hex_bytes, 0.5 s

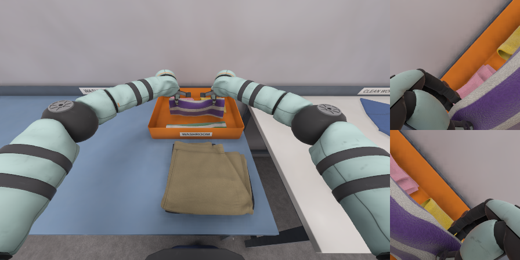R 94 381 568, 0 98 17, 0 -17 98, 21, tips 13 22 105, 17 56 106, 4 55 106. L -90 380 568, 0 98 17, 0 17 -98, 18, tips 12 -23 105, 18 -53 106, 3 -53 105. Base. Head 0 34. Camera 1296, 0 73 69, 100 0 0

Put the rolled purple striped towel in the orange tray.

80981D89C80B8037FEC728008008008008008008008008007FA7EC89B800800800F5E800800800800800800800800800800800800800800
